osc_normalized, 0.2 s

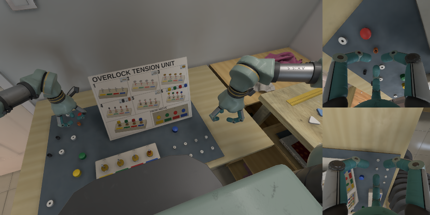R 357 -379 137, 0 0 -100, -91 42 0, 36, tips 0 -26 132, 23 13 133, -23 13 133. L 605 238 60, 0 0 -100, -13 -99 0, 26, tips 0 21 132, 18 -10 133, -18 -10 132. Base. Head -18 51. Camera 98 -25 658, 59 -20 -79, -32 -95 0

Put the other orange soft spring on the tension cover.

[0.000, 0.000, 0.000, 0.000, 0.000, 0.000, 0.49, 0.000, 0.000, 0.000, 0.000, 0.000, 0.000, 0.000, 0.000, 0.000, 0.005, -0.004, -0.038, -0.003, -0.011, -0.001, 0.64, 0.000, 0.000, 0.000, 0.000, 0.000, 0.000, 0.000, 0.000, 0.000, 0.000, 0.000, 0.000, 0.000, 0.000]
